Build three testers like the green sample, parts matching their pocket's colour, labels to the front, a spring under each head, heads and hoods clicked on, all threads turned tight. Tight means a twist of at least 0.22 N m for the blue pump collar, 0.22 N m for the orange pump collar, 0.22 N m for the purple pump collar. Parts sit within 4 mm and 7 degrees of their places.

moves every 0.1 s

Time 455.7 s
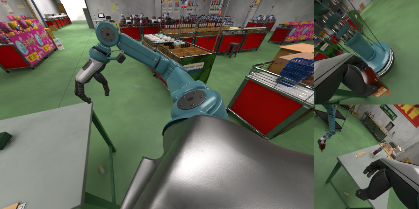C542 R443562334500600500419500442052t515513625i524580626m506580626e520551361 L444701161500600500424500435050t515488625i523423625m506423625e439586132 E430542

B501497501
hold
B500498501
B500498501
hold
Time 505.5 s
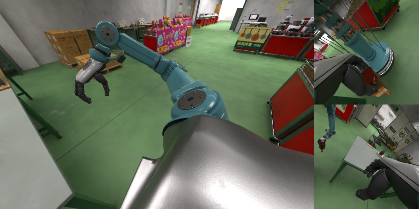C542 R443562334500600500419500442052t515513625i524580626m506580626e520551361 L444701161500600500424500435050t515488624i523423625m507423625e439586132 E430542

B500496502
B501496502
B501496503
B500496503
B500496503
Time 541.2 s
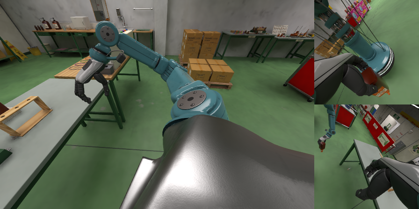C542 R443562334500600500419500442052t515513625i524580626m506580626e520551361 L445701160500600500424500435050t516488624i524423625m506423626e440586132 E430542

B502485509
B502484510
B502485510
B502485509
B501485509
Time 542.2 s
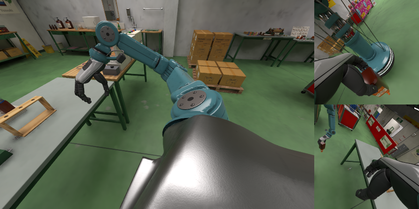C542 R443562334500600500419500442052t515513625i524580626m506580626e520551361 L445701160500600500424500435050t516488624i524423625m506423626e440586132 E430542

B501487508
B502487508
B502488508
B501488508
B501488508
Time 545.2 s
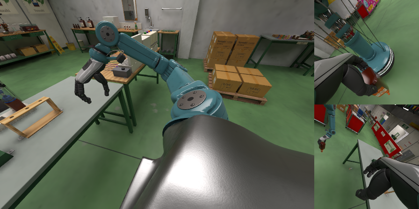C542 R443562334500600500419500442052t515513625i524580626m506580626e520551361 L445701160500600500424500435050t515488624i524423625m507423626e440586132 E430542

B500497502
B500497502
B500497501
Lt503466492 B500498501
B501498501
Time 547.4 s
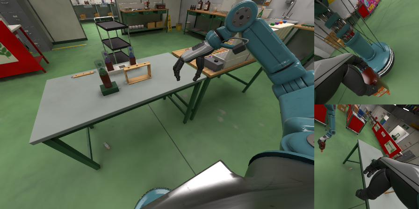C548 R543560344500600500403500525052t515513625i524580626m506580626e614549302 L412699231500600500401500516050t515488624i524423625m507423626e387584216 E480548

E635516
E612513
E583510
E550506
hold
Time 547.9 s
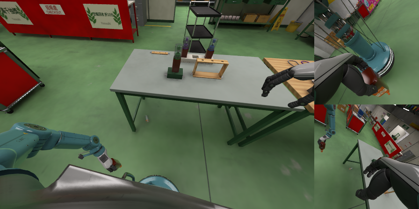C552 R598559304500600500433500574052t515513625i524580626m506580626e635548230 L426698282500600500427500568050t515488624i524423625m507423626e398583283 E513552

hold
hold
Lt504465492
hold
hold
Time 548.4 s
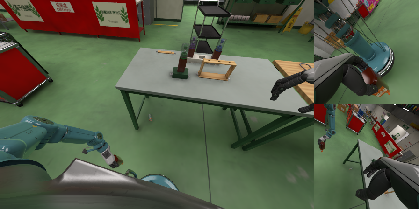C552 R600559301500600500435500576052t515513625i524580626m506580626e634548226 L428698284500600500429500570050t516488624i524423625m507423626e399583287 E515552

hold
hold
R500502500 L500502500
R500506500e500508502 L500506499e496509493
R500511501e501514503 L500510499e493515490
R500516501e501518504 L499514499e493519492
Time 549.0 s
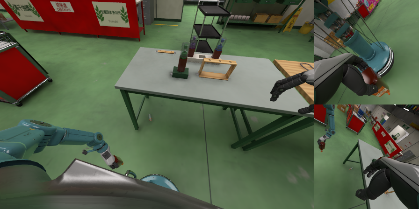C552 R600560300500600500435500576052t515513625i524580626m506580626e634549225 L428698283500600500429500570050t516488624i524423625m507423626e398584283 E515552

R500519501e502520502 L500518501e495522493
R500523500499500500500e502522501 L500522500e497526494
R501526500e502522499 L500525499e500528494
R501523500e502520499 L500523500500500500500e500525496
R500520500e503519500 L500520499e498522498
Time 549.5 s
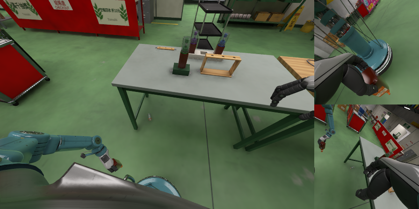C552 R599561296500600499435500576052t515513625i524580626m506580626e634549221 L427700278500600500429500570050t516488624i524423625m507423626e396587276 E515552

R500519501e503519501 L500519499t501465492e497521499
R500520501e503519501 L500520500e498521499
R500519500e503518500 L499519500e498520500
R500520500e503518499 L500519500e498521500
R500520500e503518500 L500519500500500500500e498521500
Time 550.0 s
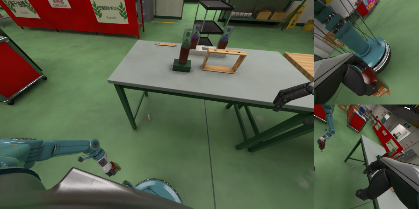C552 R598561291500600500435500576052t515513625i524580626m506580626e634548216 L425699273500600500429500570050t515488624i524423625m507423626e393587270 E515552

R500520500e503518500 L500519499e498520500
R500519500e503516499 L499519500e498519501
R500519500e503515499 L500519500e498520501
R500520500e503515498 L500520500e499521500
R500521500e503514497 L500520500e499521500
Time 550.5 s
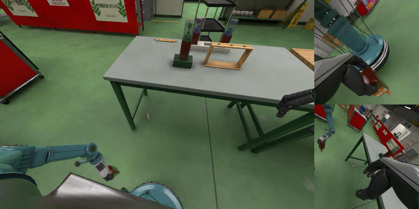C552 R596561286500600499435500576052t515513625i524580626m506580626e634546210 L423699267500600499429501570050t515488624i524423625m507423626e391587265 E515552

R500519500e503513497 L501519500500500500500e498520501
R501520500e503511495 L500520500e498521501
R500520500e502509495 L500520500e498520501
R499520500e502502493 L500520500e499520501
R499519500500499500500e501495492 L500519500e498519501
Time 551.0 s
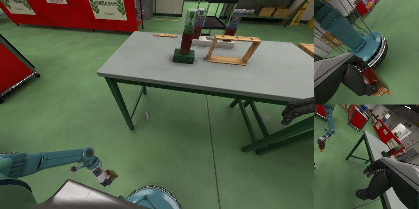C552 R595560280500600500435500576052t515513625i524580626m506580626e634540202 L422698262500600499429501570050t515488624i524423625m507423626e389587260 E515552

R499521500e499490490 L500520500e499521501
R500521500e497491489 L500520501e499520501
R501520499500501501500e495494490 L500521500e500521501
R501521499e495498493 L500521500e500520500
R501519500e495503495 L500519500e499520500
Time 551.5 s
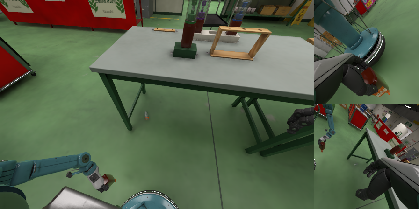C552 R593559273499600499435500576052t515513625i524580626m506580626e630523189 L420698255500600499429501570050t515488624i524423625m507423626e387585253 E515552

R500519500e495506496 L500519501e499519500
R500520499e495509496 L500520501e500520500
R500518499e496511496 L501519501e499519500
R499514499501500500500e496513497 L500515500e496515501
R499509499e497512498 L500510501501500500500e496511499
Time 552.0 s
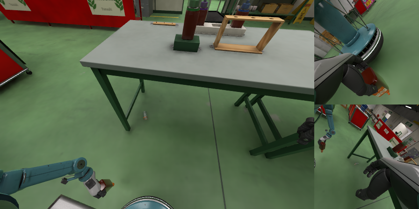C552 R591557266499600500435500576052t515513625i524580626m506580626e626516180 L418695248500600499429501570050t515488624i524423625m507423626e384583246 E515552

R500505499e499507499 L501505502e499507497
Re500503500 Le501503496
hold
R500501500500500500500
hold
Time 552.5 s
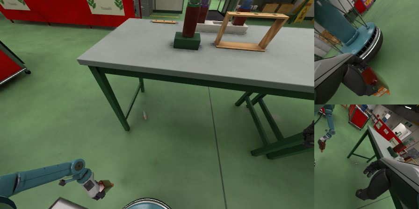C552 R591555264499600500435499576052t515513625i524580626m506580626e625516179 L418694248500600500429500570050t515488624i524423625m507423626e383583244 E515552

hold
E500494
E500474
E500447
E500428
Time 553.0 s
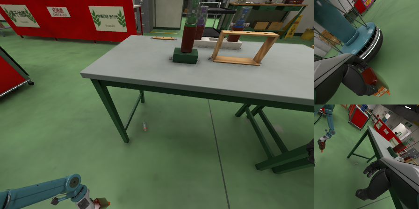C544 R591558262499600500435499576052t515513625i524580626m506580626e625518177 L418697246500600500429500570050t515488624i524423625m507423626e383585242 E515544

E500429
E500452
hold
hold
hold
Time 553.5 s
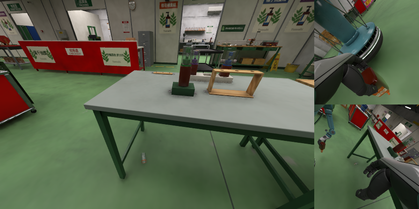C532 R591562260499600500435499576052t515513625i524580626m506580626e625523175 L418701243500600500429500570050t515488624i524423625m507423626e383590240 E515532

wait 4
L501501500
L503502500501501501500
L506503500501503502500
L510504501502504502500e505506497
L513505502503505503500e507509494
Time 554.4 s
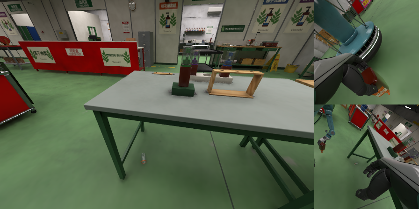C532 R591562260499600500435499576052t515513625i524580626m506580626e625523175 L421702244498600502431497573050t515488624i524423625m507423626e385591240 E515532

L516506502504507504500e509511493
L518508504505508505500e512513493
L520509505506508505500e516516491
L523509507507509506500e519518489
L524509510508510507500e523520487
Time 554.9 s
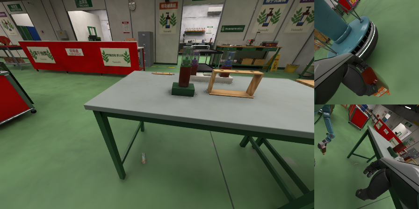C532 R591562260500600500435499576052t515513625i524580626m506580626e625523175 L431707246490599512444484581050t515488624i524423625m507423626e392599235 E515532

L525509514510510507500e528521484
L525508517511510508500e531520482
L523507520513509508500t503465492m499518494e534519481
L521505523514507508500e535517480
L517501525514506508500e534514481
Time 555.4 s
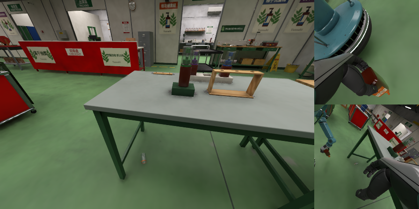C532 R591562260500600500435499576052t515513625i524580626m506580626e625523175 L443711257480592535461460583050t516488624i524423625m506423626e409610226 E515532

L513498526514504508500e532511482
L508495526514502508500e529507483
L503492524513500507500e525504484
L500491520511498506500e520502485
L497491514509498505500e516501487
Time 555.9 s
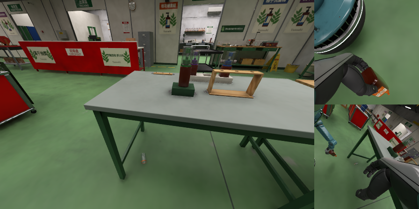C532 R591562260500600500435499576052t515513625i524580626m506580626e625523175 L446707271470578555470437572050t516488624i524423625m506423625e424613217 E515532

L497492510507498504500e511500490
L498495506504498502500e507500494
L499498502
hold
hold
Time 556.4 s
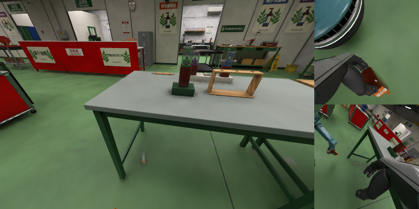C532 R591562260499600500435499576052t515513625i524580626m506580626e625523175 L445705274466573559471432567050t516488624i524423625m506423625e427613214 E515532

hold
R499512500500498500500
R498526501500495500500 Le495500503
R495539502500492500500 L500501500
R492548503500491500500 L500502500e494500506
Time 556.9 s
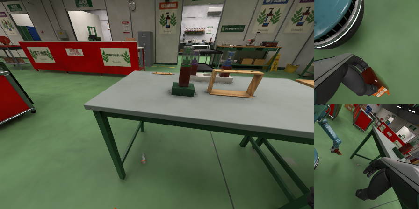C532 R589575261499600500429500570052t515513625i524580626m506580626e627524176 L445705274466573559471432567050t516488624i524423625m506423625e426613215 E515532

R488552504500490500500 L500503500e493500507
R483552505501489500500 L499503501e494500507
R480551506503490500500 L500504501e496500506
R478549507505490501500 L500504500e496500506
R476547508506490502500 L500504500e498501505
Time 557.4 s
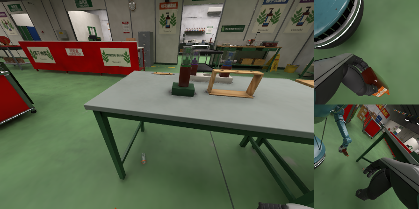C532 R579603264498600505417496555052t515513625i524580626m506580626e632538188 L445707274465573559471432567050t516488624i524423625m506423625e423613219 E515532

R474546509508490502500 L500505500
R472545509508490502500 L500505500t501465492
R471545509508489502500 L500505500
R470544510509490502500 L500506501
R468543510509490501500 L500506501
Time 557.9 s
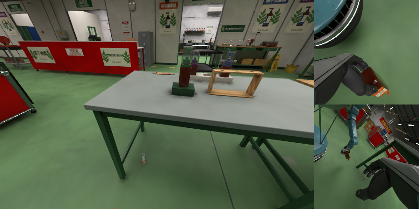C532 R563627270491598519408485536052t515513625i524580626m506580626e631561198 L445710275466573559471432567050t515488624i524423625m506423625e424614221 E515532

R467541511509490501500 L500506500
R467541512509490501500 L500506500
R466540512509490500500 L500506501
R465539512509490499500 L500506501e499501507
R465539512509491500500 L499506500e497501508
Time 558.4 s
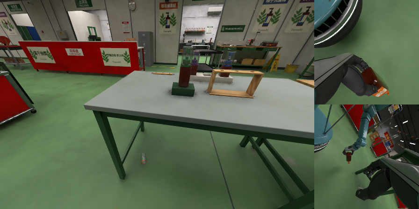C532 R544649277486593533403480515052t515513625i524580626m506580626e620585207 L445713275466573559471432567050t515488624i524423625m506423625e425615223 E515532

R465539513509491500500 L499506500e498500507
R464538514509491499500 L500505501e501501506
R464537514509491499500 L500505501
R464537514510491499500 L500505500
R463537515510491498500 L500504500
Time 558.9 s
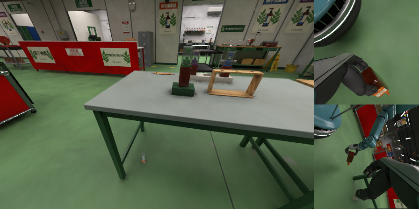C532 R524670285480587545402480495052t515513625i524580626m506580626e602601218 L444716275466573559471432567050t515488624i524423625m506423625e425615226 E515532

R463537515510491498500 L500504500
R464537516510491498500 L500503501
R465537516510491497500 L500502501
R467535516510492497500 L500502500
R474528513508494497500
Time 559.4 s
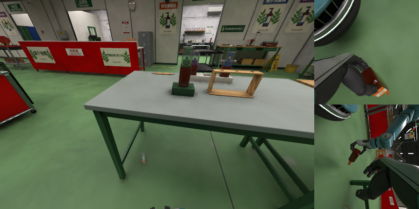C532 R504689294475578557404486477052t515513625i524580626m506580626e575611227 L445718275466573559471432567050t515488624i524423625m506423625e426615227 E515532

R481520508505496498500 L500501500501500501500
R491511504503498498500
hold
hold
R500500500500500500500
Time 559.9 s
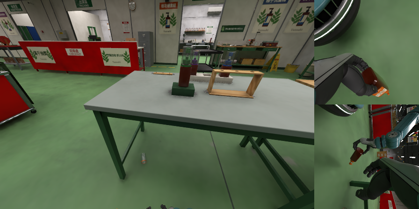C532 R501693296475577559404489474052t515513625i524580626m506580626e565612229 L445718275465572560471431567050t515488624i524423625m506423625e427615227 E515532

hold
R500500500
B501500500
B508501498
B520504494
B535506489
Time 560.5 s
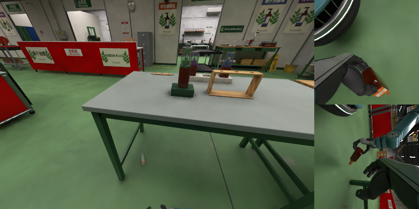C532 R501693296475577559404489474052t515513625i524580626m506580626e565612230 L444718276465572560471431566050t515488624i524423625m506423625e426615227 E515532

B546508486
L500500500 B554509484
B557510483
B556510483
B550509484
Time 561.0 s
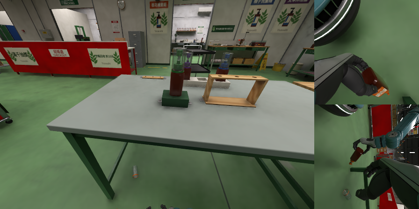C532 R501693295475577559404489474052t515513625i524580626m506580626e566612232 L444718275465572560471431567050t515488624i524423625m506423625e427615230 E515532

B541507487
B530505491
B516502495
hold
hold
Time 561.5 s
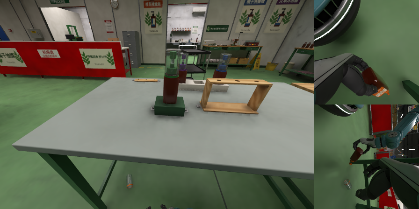C532 R501693296475577559404489473052t515513625i524580626m506580626e565612229 L444718275465572559471431567050t515488624i524423625m506423625e426615227 E515532

B500501500
B503501499
B505501498
B506501498
B506501498
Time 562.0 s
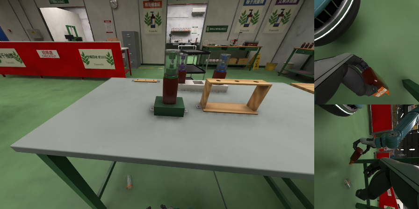C532 R501693296475577559404489474052t515513625i524580626m506580626e565612229 L444718275465572560471431567050t515488624i524423625m506423625e426615227 E515532

B507501498
Lt503465492 B507501498
B508502498
B509502498
B509502497
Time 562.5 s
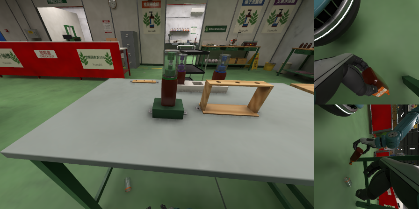C532 R501693296475577559404489474052t515513625i524580626m506580626e565612229 L444718275465572560471431567050t515488624i524423625m506423625e427615227 E515532

B509502497
B510502497
B510501497
B510501497
B510502497
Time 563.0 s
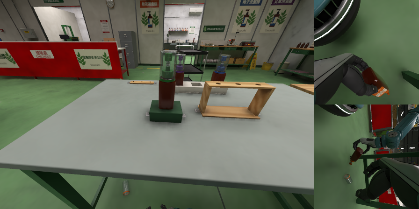C532 R501693296475577559404489474052t515513625i524580626m506580626e565612229 L444718275465572560471431567050t515488624i524423625m506423625e426615227 E515532

B510502497
B510502497
B510502497
B510502497
B509502497
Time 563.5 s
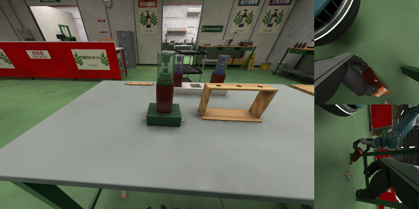C532 R501693296475577559404489474052t515513625i524580626m506580626e565612229 L444718275465572560471431567050t515488624i524423625m506423625e426615227 E515532

B508501497
B508501498
B507501498
B506501498
B506501498
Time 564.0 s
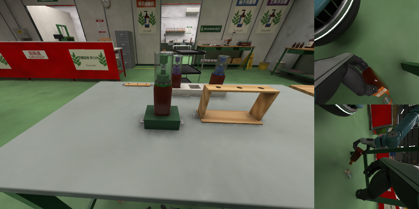C532 R501693296475577559404489474052t515513625i524580626m506580626e565612229 L444718275465572560471431567050t515488624i524423625m506423625e426615227 E515532

B505501498
B504501499
B503501499
hold
hold
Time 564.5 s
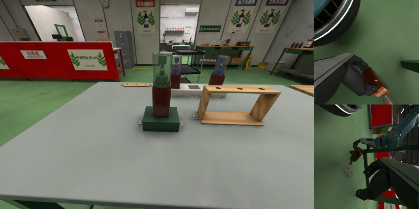C532 R501693296475577559404489474052t515513625i524580626m506580626e565612229 L444718275465572560471431567050t515488624i524423625m506423625e426615227 E515532

hold
B501500500
B502500500
B503501499
B504501499
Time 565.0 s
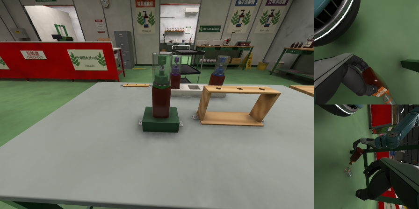C532 R501693296475577559404489474052t515513625i524580626m506580626e565612229 L444718275465572560471431567050t515488624i524423625m506423625e426615227 E515532

B504501499
B504500499
B504501498
B505501498
B505501499
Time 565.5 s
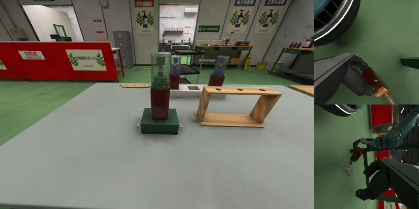C532 R501693296475577559404489474052t515513625i524580626m506580626e565612229 L444718275465572560471431567050t515488624i524423625m506423625e427615227 E515532

B505501499
B504501498
B504501498
B504500499
B503500500
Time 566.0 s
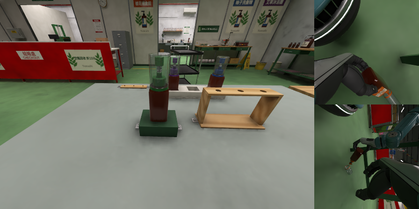C532 R501693296475577559404489474052t515513625i524580626m506580626e565612229 L444718275465572560471431567050t515488624i524423625m506423625e426615227 E515532

B502500499
B502501499
hold
hold
hold
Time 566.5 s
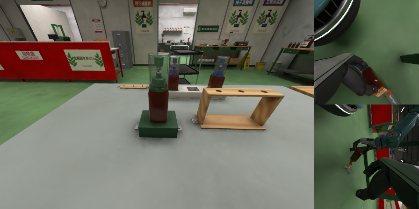C532 R501693296475577559404489474052t515513625i524580626m506580626e565612229 L444718275465572560471431567050t515488624i524423625m506423625e426615227 E515532

hold
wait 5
L502507502
L503515505
L504520507500500501500
L503520506
